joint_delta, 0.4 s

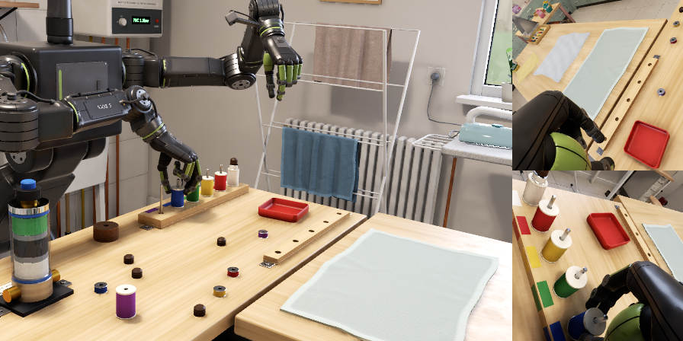R joints 83 31 -88 123 54 -70 56, 403 7 67, 0 0 -100, 76 65 0, 24, tips 15 24 124, 24 63 125, 7 64 125, -10 42 56, -22 42 51. L joints 90 48 -52 95 82 -92 16, 520 221 282, 0 0 -100, -88 47 0, 8, tips 15 -30 125, 16 -64 126, 6 -43 74, -10 -40 66, -21 -39 59. Torso joints 389. Base. Camera 1218 -1018 476, -49 83 -26, 85 53 6

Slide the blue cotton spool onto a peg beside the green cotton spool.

R512499511501520492496527t500487500i500517500m500517500r500497503l501497503 L500500500500500500500501t500500500i500500500m500500500r500500500l500500499 B500500500
